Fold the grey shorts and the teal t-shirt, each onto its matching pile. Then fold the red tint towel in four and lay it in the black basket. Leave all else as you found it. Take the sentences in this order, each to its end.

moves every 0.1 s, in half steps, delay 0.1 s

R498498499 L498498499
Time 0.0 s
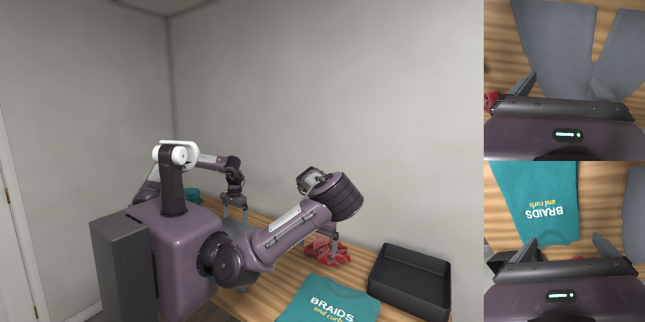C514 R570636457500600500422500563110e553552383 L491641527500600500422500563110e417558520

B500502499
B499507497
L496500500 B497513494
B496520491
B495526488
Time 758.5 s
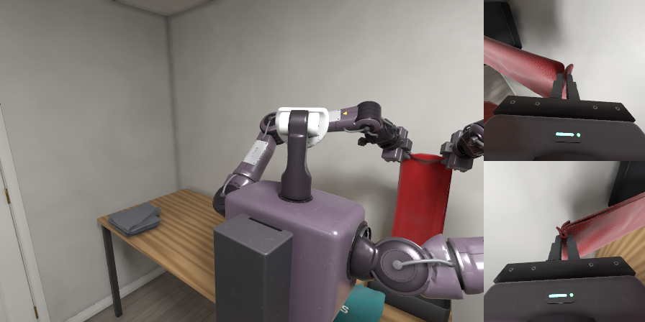C514 R669549452530545584471588464010e639548326 L649549469576545547530412537007e529524468

R508512488 L509514487
R504508491 L504508491
L498502495
hold
hold
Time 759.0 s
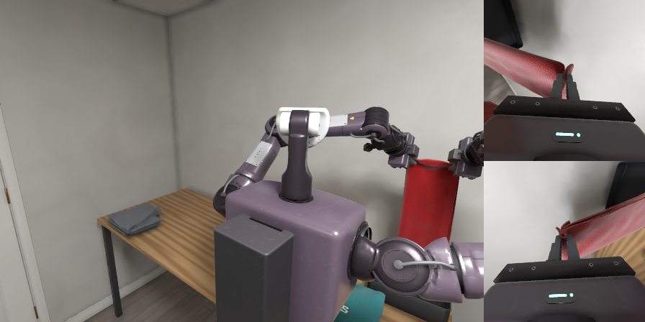C514 R672553449530545584470588464010e640552324 L652553466576545547529412537007e532525466

hold
L497498501
hold
R496498500 L495498502
R493498501 L494498504
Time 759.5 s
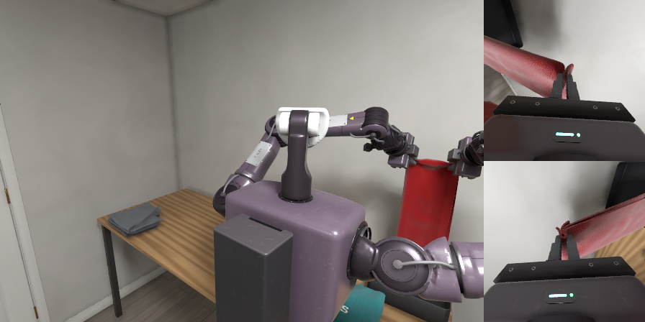C514 R672553449530545584470588464010e640552324 L652553466576545547530412537007e533525466

hold
R493496501
hold
hold
hold
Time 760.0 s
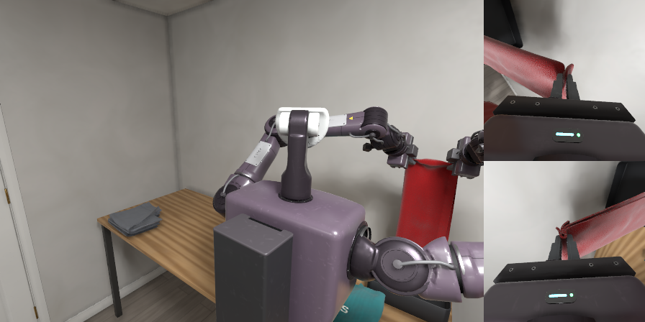C514 R672552450531545584470588464010e640552324 L652553466576545547530412537007e532525466

R496502500 L496502500
R496514500e499514502 L496514500e504516496
R496530500e499530502 L496528500e504532493
R497542501e501542503 L496540498e506544496
R498550499e502546501 L496550500e506548501
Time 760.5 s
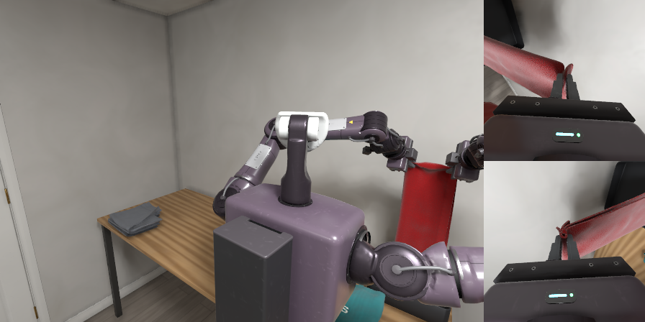C514 R672555450530545584471588464010e640555324 L651555466576545547530412537007e532528466

R496548498e502546501 L496548500e506548501
R496542500e502544501 L496542500e506546501
R494536499e501540503 L496538500e505542498
R496536500e501538503 L496536500e505542498
R496534498e501536503 L496532500e506542496
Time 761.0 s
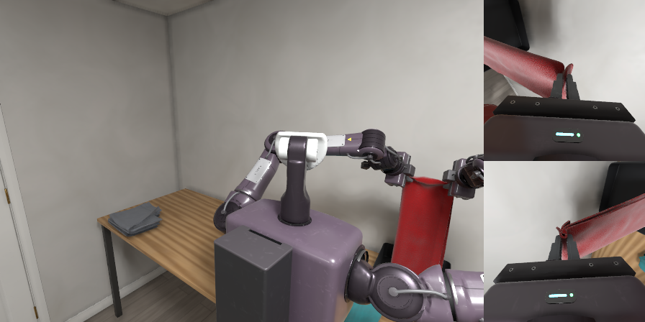C514 R672569450530545584470588464010e640568323 L652569466576545547530412537007e532540467

R496522498e499530506 L496522500e504538493
R496508500 L496508500e504522496
R496498500
hold
hold
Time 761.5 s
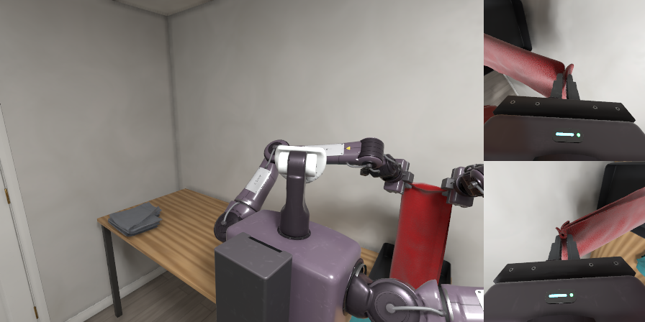C514 R672575450531545584470588464010e639574324 L652575466576545547529412537007e532547466

hold
hold
hold
hold
hold
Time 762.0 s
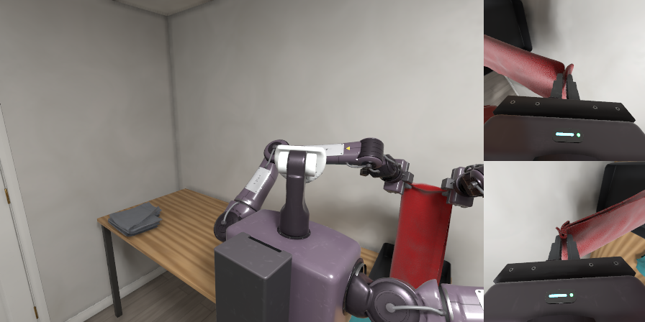C514 R672575450530545584470588464010e640574324 L652575466576545547530412537007e532547466

hold
hold
hold
hold
hold
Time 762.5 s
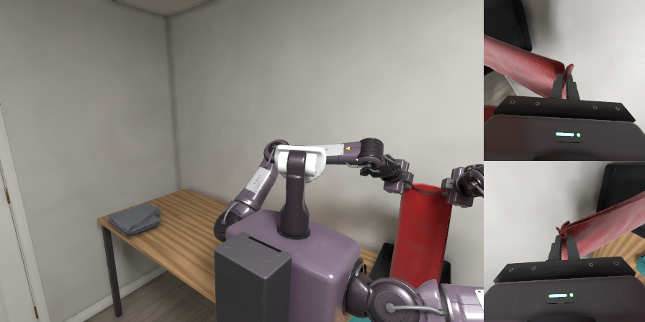C514 R672575449530545584470588464010e640574324 L652575466576545547530412537007e532547466

hold
hold
hold
hold
hold
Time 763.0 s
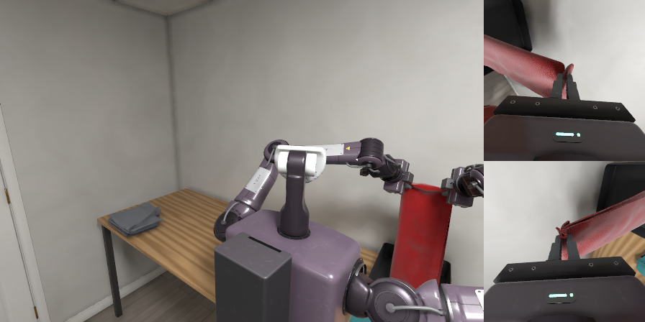C514 R672575449531545584470588464010e640574324 L651575466576545547529412537007e532547466

hold
R494494499 L496496498
R494490499 L495492497
R495486497 L493486496
R493484496 L493484496
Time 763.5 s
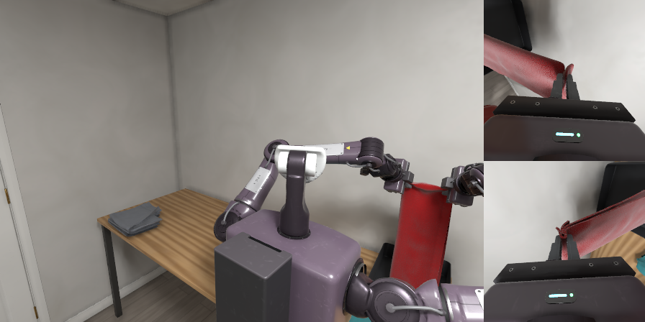C514 R672574449530545584470588464010e639574324 L651574466576545547530412537007e532547466

R493484496 L491484496500498500500
R493484496 L491484496
R494482495 L493482496
R494484495 L493484496
R491484496 L492486494
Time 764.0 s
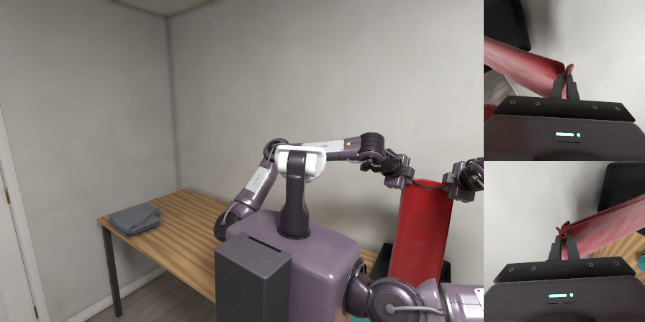C514 R671570448531545584470588464010e639572324 L650570465576545548530412537007e532546464

R489486495 L490486493
R488488492 L488486492
R489488490 L489488490
R491490491 L491492491
R492492494 L492494494
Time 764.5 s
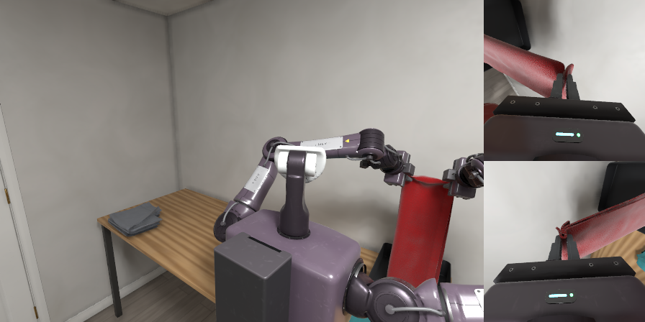C514 R669567446531545584470588464010e639572323 L649567463576545547530412537007e531544463

hold
hold
hold
hold
hold
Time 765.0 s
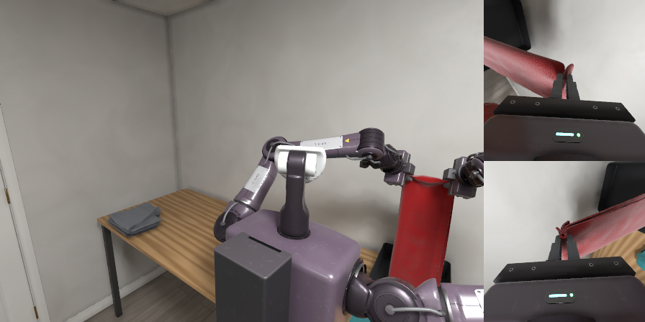C514 R669566446530545584470588464010e638572323 L648566462576545548530412537007e531544463

L494498499
hold
hold
hold
hold
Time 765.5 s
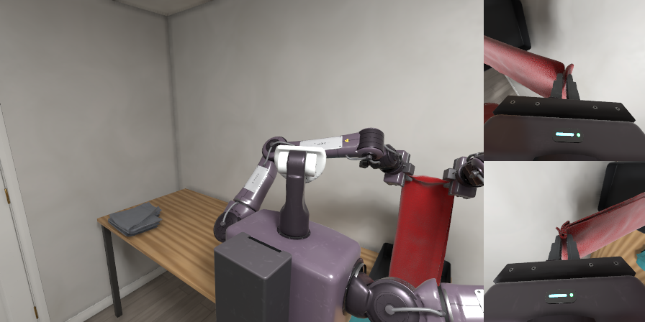C514 R669566446530545584470588464010e638572323 L648566462576545548530412537007e530544463

hold
hold
hold
hold
hold
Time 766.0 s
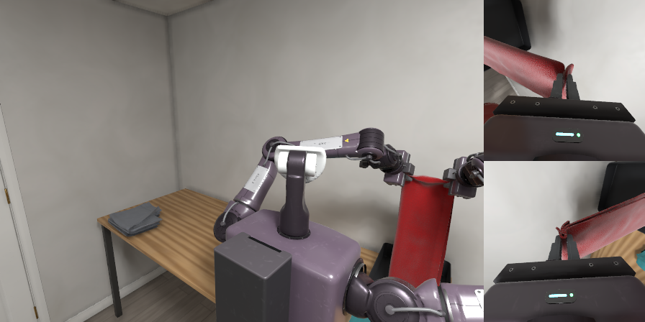C514 R669566446530545584470588464010e638572323 L648566462576545548530412537007e530544463

hold
hold
hold
hold
hold
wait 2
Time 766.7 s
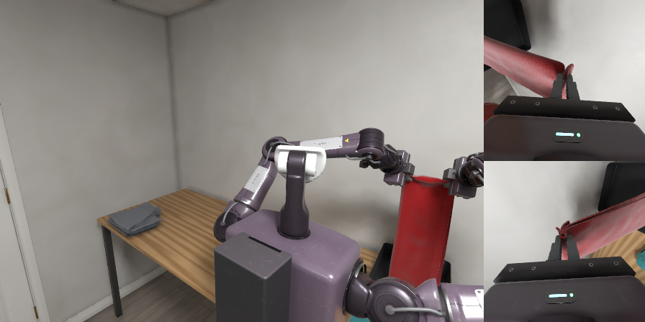C514 R669566446530545584470588464010e638572323 L648566462576545548530412537007e530544463

hold
R500504504 L499502506
R504510511500498500500 L504506511
R509514518 L509512518
R513516522 L515518523
R517514524 L519516525
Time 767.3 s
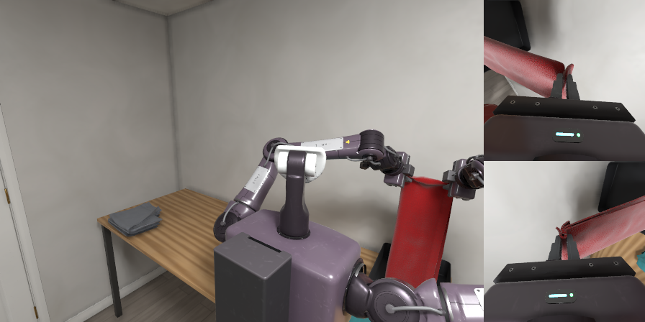C514 R671569449530545584471588463010e639572324 L650569465575545548530412537007e531545464

R519512525 L519510525
R517510524 L516510526
R517510524 L514512525501500498500
R513518522e504492515 L513518520e509510504
R510524516 L510524516
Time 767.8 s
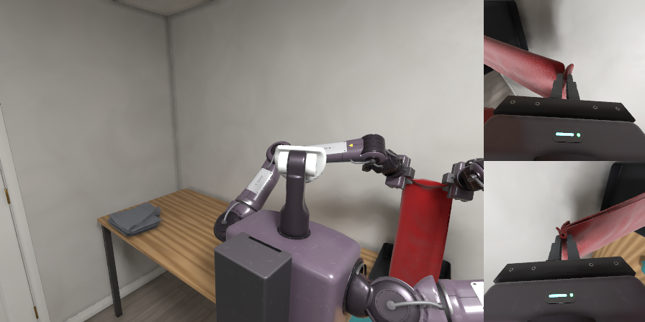C514 R677573456530545584471588463010e641571329 L656573472576545548530412536007e534549466

R504520509 L506520510
R504516506 L503514508
R500508504 L500508504
hold
hold
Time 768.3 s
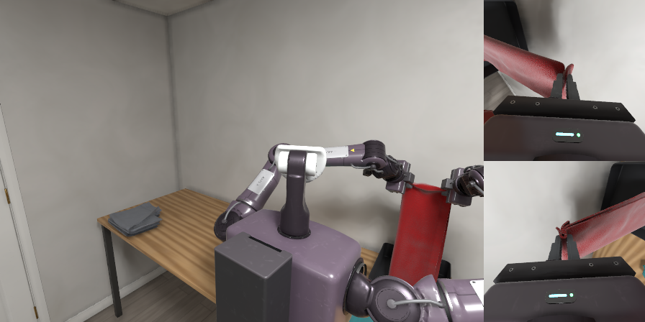C514 R679578458530545584470588463010e641571330 L658578475576545548530412536007e535551467

hold
hold
hold
hold
hold
